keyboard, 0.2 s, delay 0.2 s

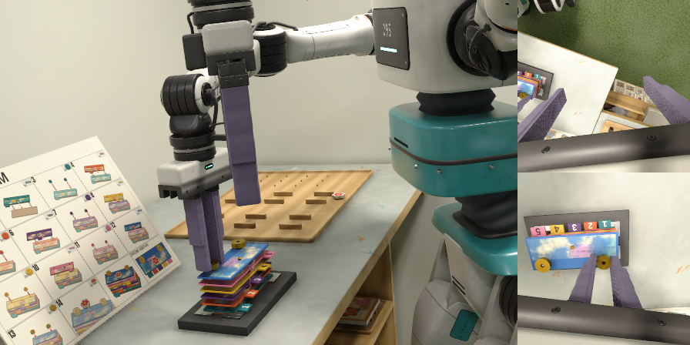R -119 365 977, 0 100 0, -58 0 -81, 23. L -37 172 704, 0 100 0, 8 0 -100, 128. Base. Camera 462, -3 23 97, 99 11 0

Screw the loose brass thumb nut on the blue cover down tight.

R> w1 e24 x4
